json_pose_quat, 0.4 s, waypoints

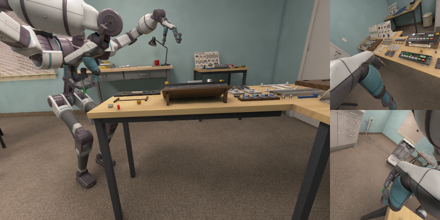R 651 -298 887, -4 -4 -100, -79 -61 5, 0, tips 24 43 134, 27 68 136, 9 55 79. L 520 572 1119, 0 0 -100, -100 0 0, 119, tips 22 14 152, 30 -130 154, 6 -130 154. Base. Camera 1206 -592 969, -53 79 -31, 84 54 -5
{"right": {"position": [0.651, -0.298, 0.887], "rotation": [0.025, 0.896, -0.442, -0.009], "gripper": 0.000, "thumb": [0.024, 0.043, 0.134], "index": [0.027, 0.068, 0.136], "middle": [0.009, 0.055, 0.079]}, "left": {"position": [0.520, 0.572, 1.119], "rotation": [0.002, 0.707, -0.707, 0.001], "gripper": 0.119, "thumb": [0.022, 0.014, 0.152], "index": [0.030, -0.130, 0.154], "middle": [0.006, -0.130, 0.154]}, "base": [0.000, 0.000, 0.000]}

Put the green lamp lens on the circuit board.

{"right": {"position": [0.651, -0.297, 0.887], "thumb": [0.025, 0.050, 0.130], "index": [0.029, 0.061, 0.133]}, "left": {"position": [0.521, 0.573, 1.119], "rotation": [0.002, 0.707, -0.707, 0.002]}, "base": [-0.001, 0.072, -0.065]}
